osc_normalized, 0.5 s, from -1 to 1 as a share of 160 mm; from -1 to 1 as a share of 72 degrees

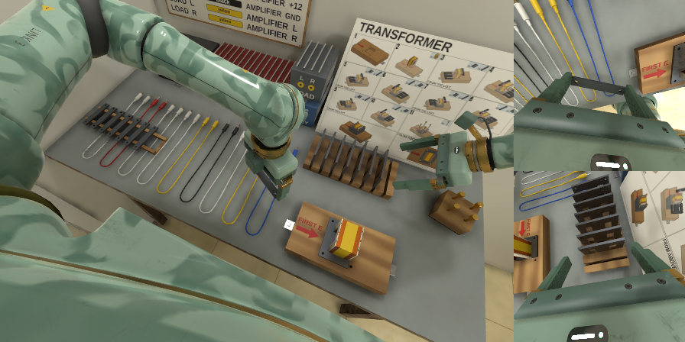R 550 -159 90, -1 69 -72, 100 1 0, 110. L 372 118 106, 0 0 -100, -52 -86 0, 95. Base. Head 25 60. Camera 128 29 575, 46 22 -86, 43 -90 0

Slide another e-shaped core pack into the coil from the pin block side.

[0.019, 0.007, -0.108, 0.010, -0.001, -0.004, -1.00, -0.144, -0.735, 0.120, -0.005, -0.003, -0.520, -0.55, 0.000, 0.000, 0.000, 0.000, 0.000]
